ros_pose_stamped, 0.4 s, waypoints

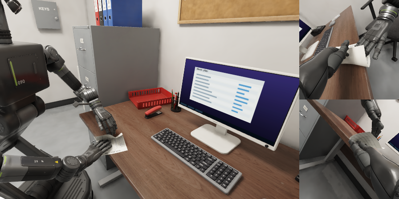R 421 -81 674, 9 43 -90, 18 88 44, 30, tips 56 104 75, 27 144 97, 4 153 101, -18 146 96, -40 123 85. L 417 36 770, 10 -14 -99, -84 53 -16, 0, tips 55 -104 74, 21 -106 124, 5 -106 125, -13 -107 122, -32 -103 103. Camera 749 -667 1285, -10 91 -39, 99 12 2
right_pose: {position: {x: 0.4205, y: -0.0807, z: 0.6744}, orientation: {x: 0.099, y: 0.969, z: 0.226, w: 0.025}}
right_gripper: {position: 0.0297}
right_thumb: {thumb_x: 0.0558, thumb_y: 0.1038, thumb_z: 0.0746}
right_index: {index_x: 0.0269, index_y: 0.1436, index_z: 0.0967}
right_middle: {middle_x: 0.0041, middle_y: 0.1534, middle_z: 0.1014}
right_ring: {ring_x: -0.0180, ring_y: 0.1456, ring_z: 0.0962}
right_little: {little_x: -0.0400, little_y: 0.1227, little_z: 0.0854}
left_pose: {position: {x: 0.4172, y: 0.0364, z: 0.7698}, orientation: {x: -0.480, y: 0.873, z: -0.086, w: 0.009}}
left_gripper: {position: 0.0000}
left_thumb: {thumb_x: 0.0553, thumb_y: -0.1036, thumb_z: 0.0743}
left_index: {index_x: 0.0213, index_y: -0.1058, index_z: 0.1242}
left_middle: {middle_x: 0.0045, middle_y: -0.1063, middle_z: 0.1251}
left_ring: {ring_x: -0.0129, ring_y: -0.1067, ring_z: 0.1220}
left_little: {little_x: -0.0320, little_y: -0.1027, little_z: 0.1030}

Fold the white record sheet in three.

right_pose: {position: {x: 0.4198, y: -0.0826, z: 0.6679}, orientation: {x: 0.102, y: 0.972, z: 0.209, w: 0.022}}
right_gripper: {position: 0.0149}
right_thumb: {thumb_x: 0.0558, thumb_y: 0.1039, thumb_z: 0.0746}
right_index: {index_x: 0.0274, index_y: 0.1405, index_z: 0.1001}
right_middle: {middle_x: 0.0040, middle_y: 0.1436, middle_z: 0.1112}
right_ring: {ring_x: -0.0172, ring_y: 0.1454, ring_z: 0.0969}
right_little: {little_x: -0.0398, little_y: 0.1225, little_z: 0.0849}
left_pose: {position: {x: 0.4383, y: 0.0494, z: 0.7663}, orientation: {x: -0.472, y: 0.878, z: -0.075, w: -0.010}}
left_gripper: {position: 0.0003}
left_index: {index_x: 0.0216, index_y: -0.1060, index_z: 0.1247}
left_middle: {middle_x: 0.0045, middle_y: -0.1065, middle_z: 0.1249}
left_ring: {ring_x: -0.0129, ring_y: -0.1069, ring_z: 0.1211}
